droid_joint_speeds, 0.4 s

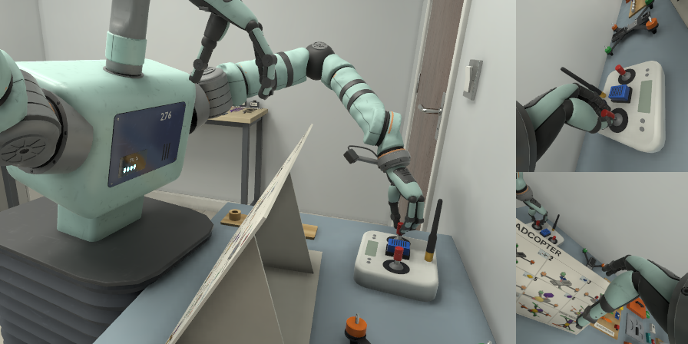R joints 147 74 -78 127 -105 112 -131, 357 -113 357, -8 0 -100, 100 0 -8, 81, tips 13 -10 103, 18 89 104, 3 90 105. L joints 108 78 -108 107 97 -30 25, 565 216 71, 1 -2 -100, -79 61 -2, 5, tips 13 -31 104, 20 -51 105, 5 -47 104. Torso joints 166. Base. Camera 592 -529 402, -40 86 -32, 90 43 4

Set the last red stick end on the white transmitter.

[-0.01, 0.00, 0.00, 0.01, 0.00, -0.01, 0.00, 0.00, 0.000, 0.000, 0.000, 0.000, 0.000, 0.000, 0.000, 0.000, 0.000, -0.65, -0.22, 0.89, -0.73, 1.89, -1.13, -2.51, 1.00, 0.000, 0.000, 0.000, -0.001, 0.004, -0.002, 0.000, -0.003, 0.003, 0.002, 0.000, 0.000, 0.000]
